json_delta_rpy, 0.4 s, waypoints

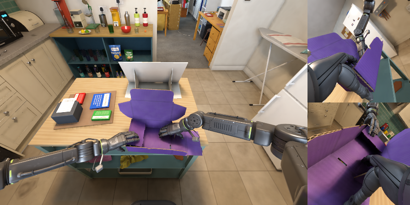R 449 -97 865, 2 2 -100, 7 100 2, 81, tips 13 -23 96, 18 102 97, 4 102 98, -11 103 94, -24 98 78. L 390 117 906, 25 -47 -85, -39 75 -53, 81, tips 12 11 103, 17 -89 104, 3 -90 105, -10 -90 102, -24 -88 86. Base. Head 0 47. Camera 130 1 1493, 68 0 -73, 0 -100 0

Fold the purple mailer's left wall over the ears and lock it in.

{"right": {"position": {"x": -1.5, "y": -1.5, "z": -9.6}, "rotation": {"roll": -1.0, "pitch": 1.9, "yaw": -0.1}, "thumb": {"thumb_x": 1.3, "thumb_y": -0.4, "thumb_z": 0.1}, "index": {"index_x": 0.3, "index_y": 0.0, "index_z": -0.2}, "middle": {"middle_x": 1.2, "middle_y": -10.0, "middle_z": 3.9}, "ring": {"ring_x": -0.1, "ring_y": -0.1, "ring_z": -0.2}, "little": {"little_x": -0.1, "little_y": 1.2, "little_z": -1.7}}, "left": {"position": {"x": 0.8, "y": 0.0, "z": -1.3}, "rotation": {"roll": 0.1, "pitch": 0.2, "yaw": 0.1}, "thumb": {"thumb_x": 0.2, "thumb_y": -0.6, "thumb_z": -0.2}, "index": {"index_x": 0.8, "index_y": -0.5, "index_z": 0.4}, "middle": {"middle_x": 0.3, "middle_y": 4.2, "middle_z": 0.7}, "ring": {"ring_x": 0.2, "ring_y": 2.6, "ring_z": 0.8}, "little": {"little_x": 0.9, "little_y": 0.6, "little_z": 0.6}}, "base": {"forward": 0.0, "left": -0.1, "turn_left": 0.0}}
